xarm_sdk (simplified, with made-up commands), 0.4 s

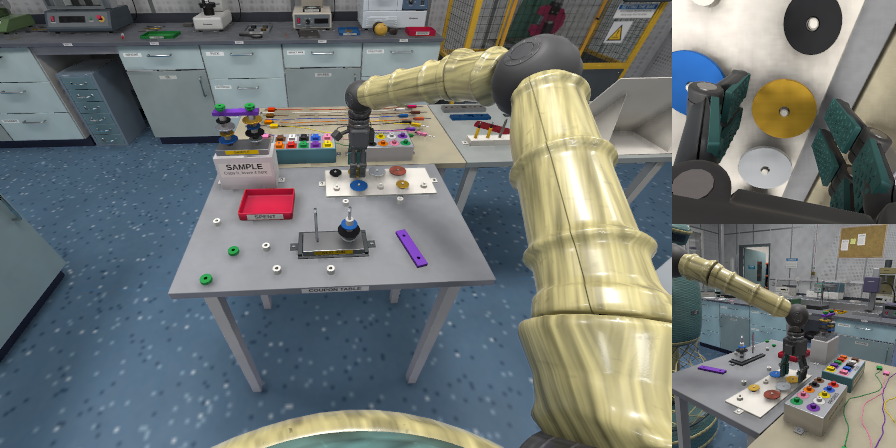R 951 -335 41, 0 0 -100, 97 -24 0, 67. Camera 131 -24 595, 70 -20 -68, -28 -96 0
arm.set_servo_cartesian([951.2, -334.8, 41.4, 179.8, 0.0, 76.3])
arm.set_gripper_position(510)

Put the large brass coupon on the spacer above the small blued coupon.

arm.set_servo_cartesian([950.6, -335.2, 31.9, 179.5, -0.1, 76.3])
